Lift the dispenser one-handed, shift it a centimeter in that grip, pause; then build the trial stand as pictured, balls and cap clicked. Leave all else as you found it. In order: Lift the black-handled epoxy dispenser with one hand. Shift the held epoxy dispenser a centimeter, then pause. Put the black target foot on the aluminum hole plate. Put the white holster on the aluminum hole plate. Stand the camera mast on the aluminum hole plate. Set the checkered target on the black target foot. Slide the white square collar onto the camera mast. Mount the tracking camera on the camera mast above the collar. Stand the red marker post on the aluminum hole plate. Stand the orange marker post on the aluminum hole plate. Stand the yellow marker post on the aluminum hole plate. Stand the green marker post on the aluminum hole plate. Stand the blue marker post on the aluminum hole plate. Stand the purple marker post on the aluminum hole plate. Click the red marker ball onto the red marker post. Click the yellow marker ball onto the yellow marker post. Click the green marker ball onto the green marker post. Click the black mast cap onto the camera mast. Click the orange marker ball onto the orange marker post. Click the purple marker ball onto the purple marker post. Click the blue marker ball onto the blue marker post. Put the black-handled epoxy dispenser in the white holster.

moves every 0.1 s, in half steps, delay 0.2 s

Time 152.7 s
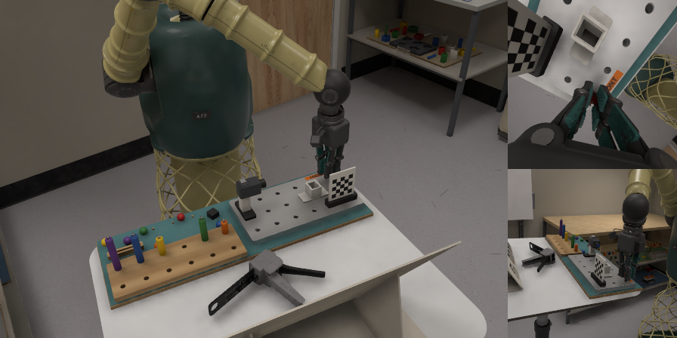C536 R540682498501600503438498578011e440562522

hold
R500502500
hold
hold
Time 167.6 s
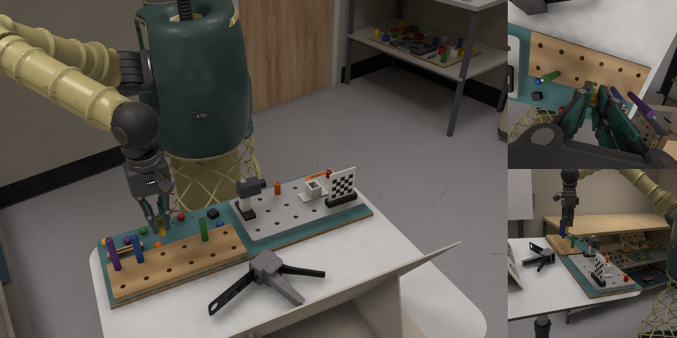C536 R444661436501600500408501461011e348578501

R598498534e573486488
R598508534e575490487
R598512534e575494487
R598510534e577494488
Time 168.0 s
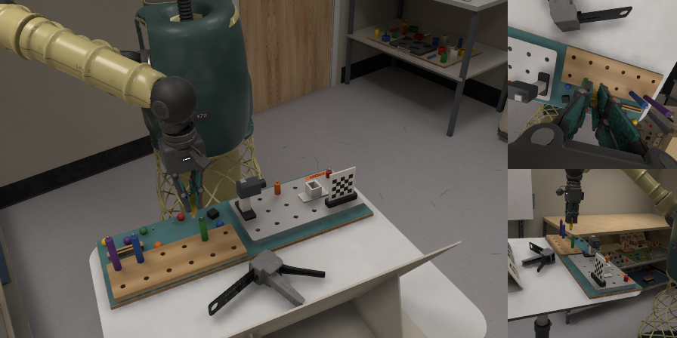C536 R464656443500600500408500461011e364574499

R598510534e578496491
R600510537e580498491
R598512536e581502494
R597510534e582504497
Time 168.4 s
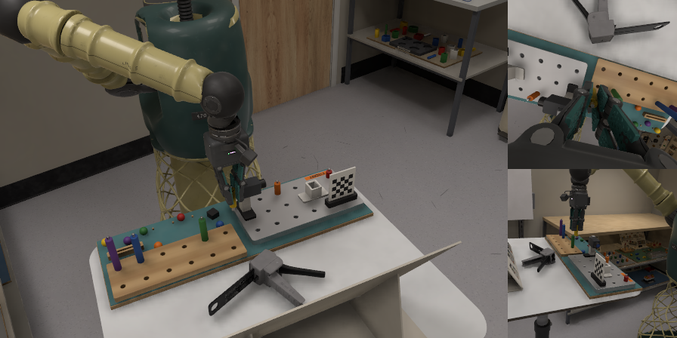C536 R485659450500600500408500461011e381573497

R598510534e583506499
R598512534e585506500
R596520535e583512499
R590528533e581516500
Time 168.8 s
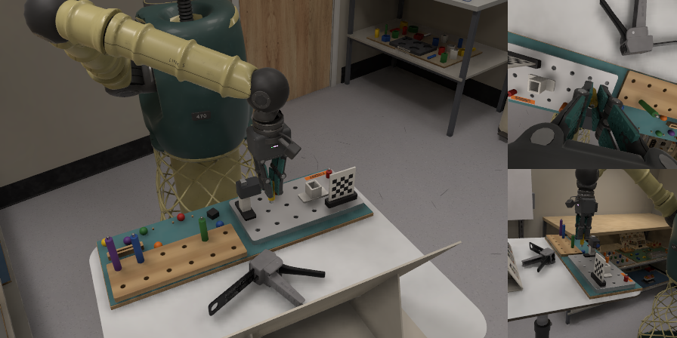C536 R507661457500600500408500461011e400574496

R576540527e569522497
R557546520
R528542510
R509534504
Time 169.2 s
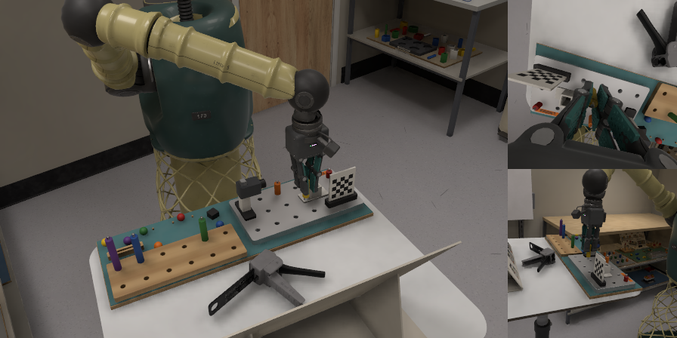C536 R525668464500600500408500461011e415579496

R500518500
hold
hold
hold
